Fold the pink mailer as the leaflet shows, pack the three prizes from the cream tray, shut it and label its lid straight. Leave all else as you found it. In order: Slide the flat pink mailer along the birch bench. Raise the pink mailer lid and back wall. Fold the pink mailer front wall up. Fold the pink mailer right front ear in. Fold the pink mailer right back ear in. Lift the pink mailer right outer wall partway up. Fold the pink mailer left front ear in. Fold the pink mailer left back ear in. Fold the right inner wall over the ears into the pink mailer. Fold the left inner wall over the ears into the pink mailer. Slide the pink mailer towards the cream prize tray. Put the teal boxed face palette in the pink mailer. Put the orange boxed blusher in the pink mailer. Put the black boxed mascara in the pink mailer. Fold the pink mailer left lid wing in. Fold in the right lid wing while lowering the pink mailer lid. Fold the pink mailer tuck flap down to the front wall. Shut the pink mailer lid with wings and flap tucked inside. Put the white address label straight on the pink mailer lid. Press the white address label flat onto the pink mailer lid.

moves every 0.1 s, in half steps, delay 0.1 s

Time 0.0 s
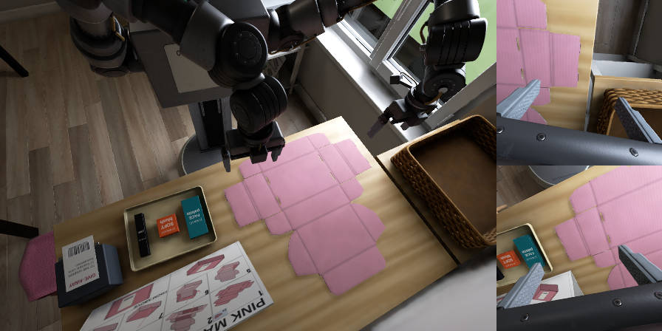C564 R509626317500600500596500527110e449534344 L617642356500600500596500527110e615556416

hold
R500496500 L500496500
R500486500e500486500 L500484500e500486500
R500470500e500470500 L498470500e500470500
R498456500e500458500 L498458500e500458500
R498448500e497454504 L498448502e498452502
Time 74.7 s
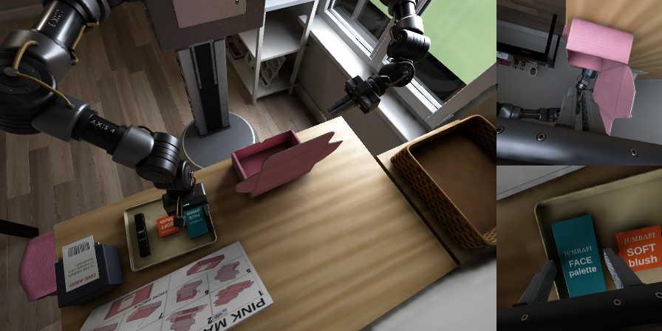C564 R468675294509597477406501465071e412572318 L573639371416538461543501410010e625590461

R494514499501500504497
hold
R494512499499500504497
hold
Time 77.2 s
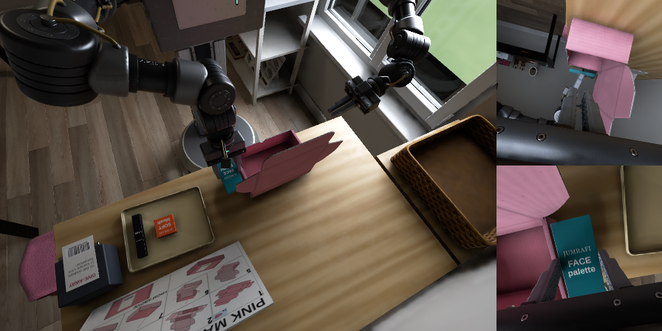C564 R496654324510597478410500457055e439558323 L573639370416538461543501410010e625590462

R595500544e596504538
R595500542e593504544
R597502540e588508547
R597504540e587514553
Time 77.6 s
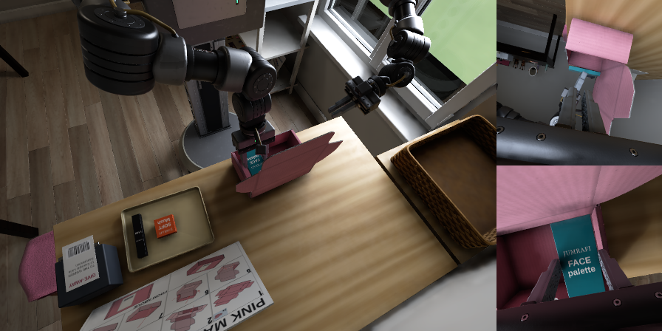C564 R516655334510597479410500457055e459559331 L573639370416538461543501410010e625590461

R592502537
R559500527
hold
hold
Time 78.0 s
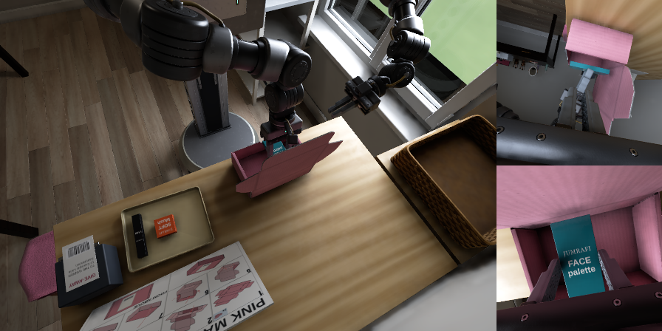C564 R534655341510597479410500457055e474561341 L573639370416538461543501410010e625590462

hold
hold
hold
R502524500500500500490
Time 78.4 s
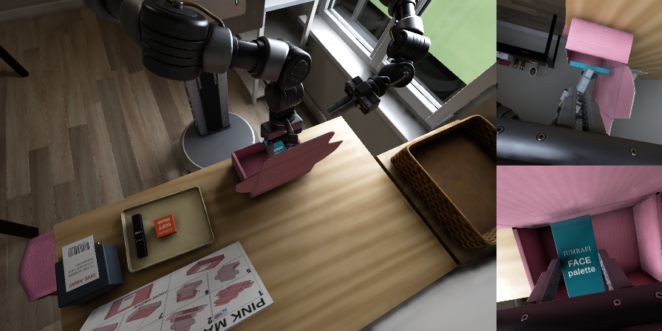C564 R534655341511597479410500457055e474561341 L573639370416538461543501410010e625590462

R500546500
R500558500
R500558500
R500558502
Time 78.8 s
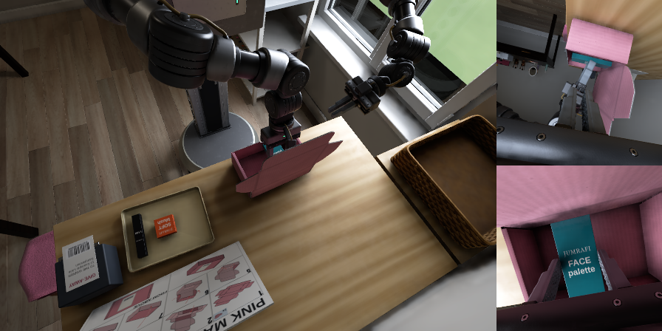C564 R534663341511597479410500457054e475567341 L573639370416538461543501410010e625590462

R500552502498500500500
R500538502
R498526500500500500511
R500512500
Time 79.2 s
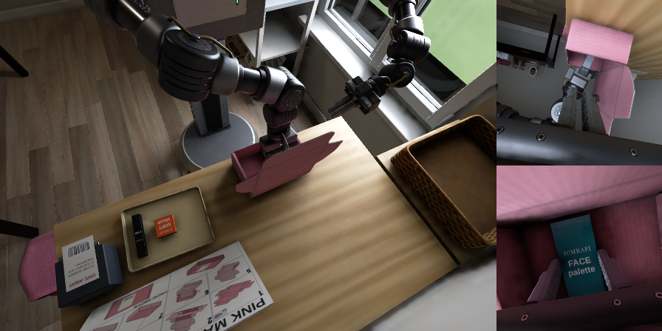C564 R534674341510597478410500457054e477575342 L573639370416538461543501410010e625590462

hold
R500500500
R500496500
R500470500
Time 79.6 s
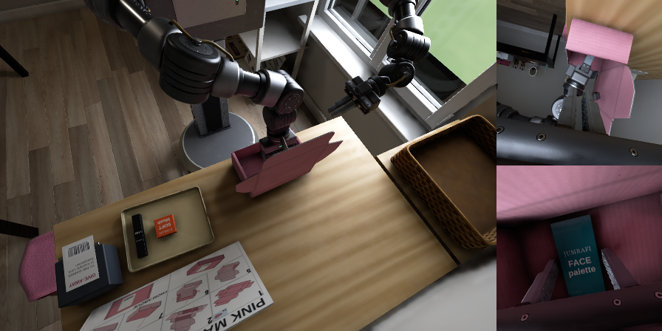C564 R534675341510597478410500457065e477577342 L573639370416538461543501410010e625590462

R498440502
R492416503e491434495
R480408501
R451432487
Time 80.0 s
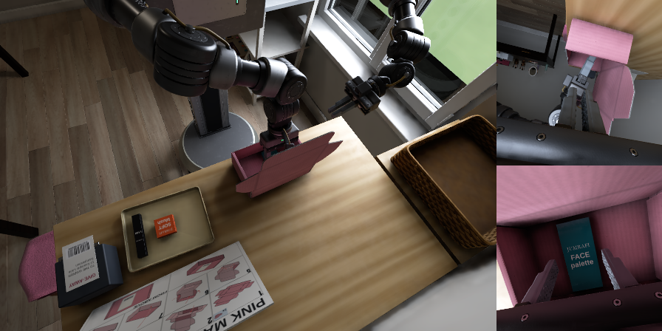C564 R534665342510597478410500457065e475568341 L573639370416538461543501410010e625590461

R419464470
R403488458
R399494455500500500500
R399498457e407486456
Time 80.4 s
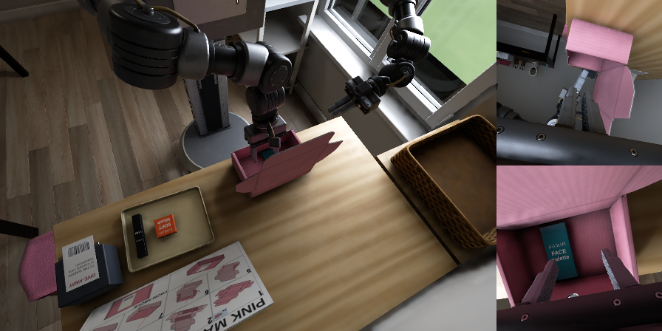C564 R519655337511597478410500457065e462560332 L573639370416538461543501410010e625590461

R399498457e406486462
R399498457
R400500453500500500504
R402506448
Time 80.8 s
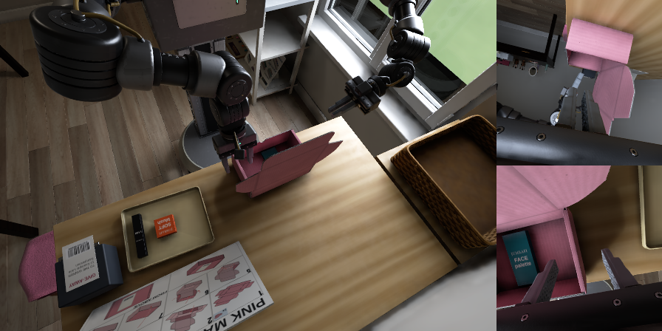C564 R498654327511597478410500457065e442557324 L573639370416538461543501410010e625590462

R410510441500502502507
R415514433500504502500
R419518430500506500503e414508494
R422518426500506500500
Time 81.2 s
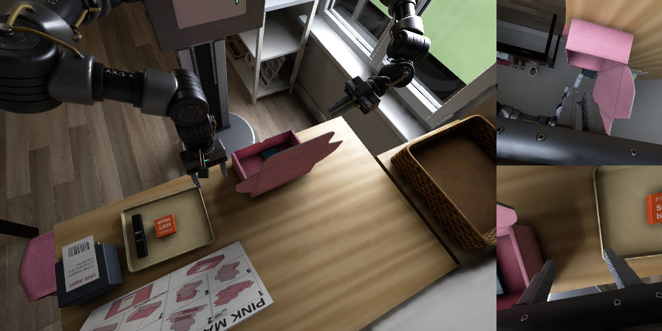C564 R479656315510597478409500458072e420559319 L573639370416538461543501410010e625590461

R422518424500506500503
R422520426500506500500
R424520426500506500503
R424518424500506500500
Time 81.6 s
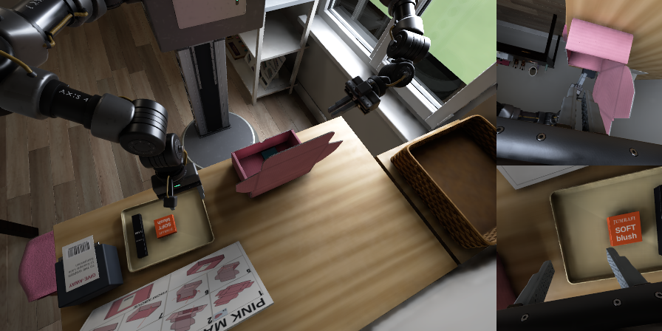C564 R463660300509597478408500462078e404562319 L573639370416538461543501410010e625590462

R429516429500506500500
R452512455
hold
hold
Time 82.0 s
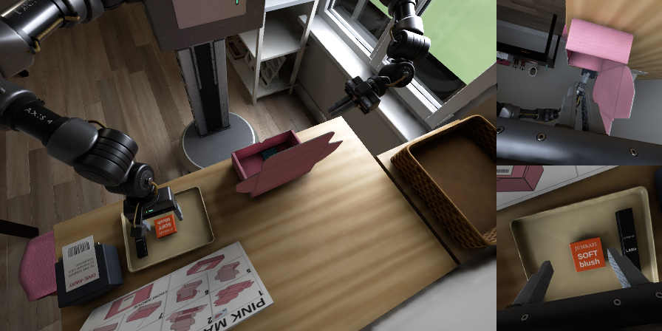C564 R449664286509597478406500465081e393565320 L573639370416538461543501410010e625590462

hold
R500498500
R498502500498500500497
R494524497498500500496
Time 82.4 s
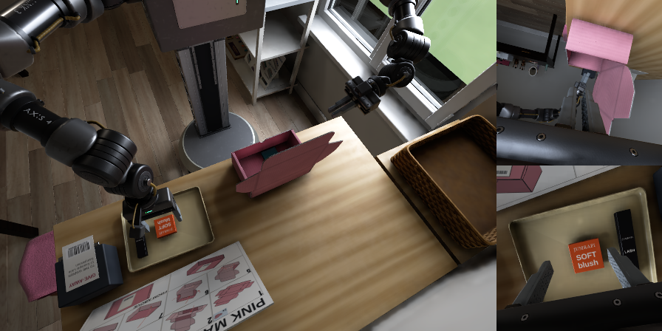C564 R449664286508597477406500465081e393565320 L573639370416538461543501410010e625590462

R490546497500498500500
R490550497500498500497
R494542497
R496534499
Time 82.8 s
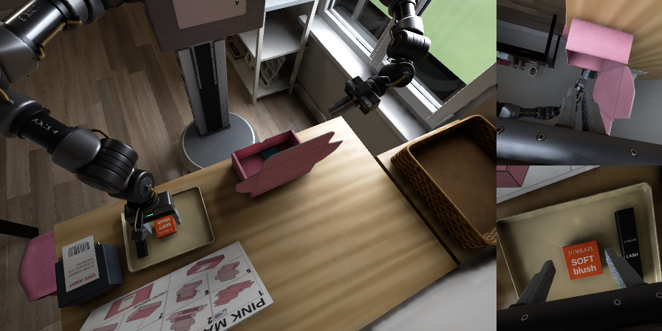C564 R447671285509597477407500464074e393570320 L573639370416538461543501410010e625590462

R498526502
R500514502
hold
R500500500500500500497
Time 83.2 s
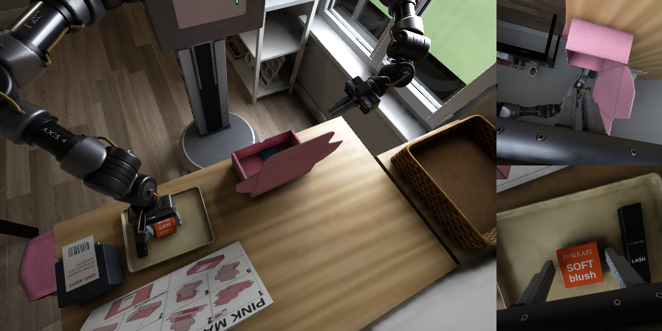C564 R447677285509597477407500464074e394574320 L573639370416538461543501410010e625590462

R500500500500500500496
hold
R500500500500500500497
hold
